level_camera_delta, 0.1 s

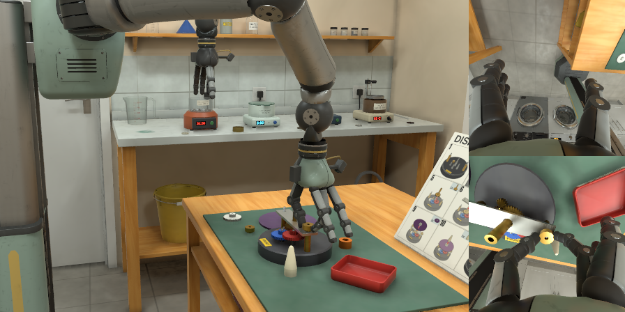R 162 370 1000, -1 100 -1, 62 0 -79, 18, tips 0 -19 145, 23 88 140, 0 17 146, -23 86 142. L -91 154 1670, 0 100 0, 28 0 -96, 126, tips 0 76 145, 23 -74 147, 0 -74 147, -23 -74 147. Base. Camera 1320, 0 22 98, 100 -1 0

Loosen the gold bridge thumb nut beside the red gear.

R502500500501468500501t500499500i500502499m500501500r500499501 L500500500 B500500500
